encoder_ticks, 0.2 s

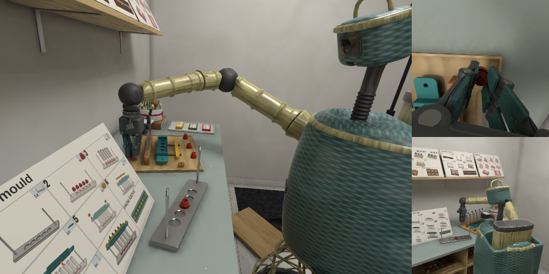R joints 114 17 72 84 114 82 -43, 798 62 84, 0 0 -100, 97 26 0, 17. Torso joints 408. Base. Camera 282 745 474, 28 -89 -35, -94 -33 8
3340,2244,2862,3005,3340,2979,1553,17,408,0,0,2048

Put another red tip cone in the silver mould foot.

3367,2247,2873,3036,3360,2990,1596,10,408,0,0,2048
